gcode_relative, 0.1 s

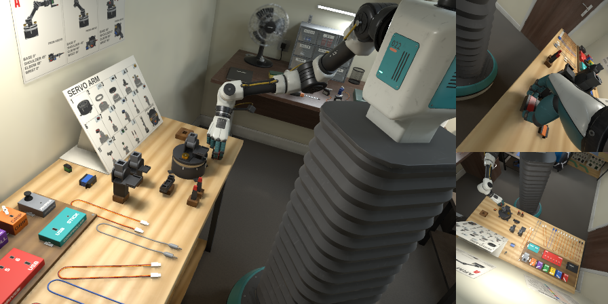R 307 -401 35, 0 0 -100, 39 92 0, 34, tips 15 19 125, 24 68 126, 6 68 126, -10 41 58, -21 40 52. Base. Camera 687 617 758, -32 -77 -55, -95 27 17

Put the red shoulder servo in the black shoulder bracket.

G91 G1 X3.0 Y1.8 Z12.4 A0.0 B0.0 C-1.0 S19.0
M100 (ring) -0.8 1.0 -1.4
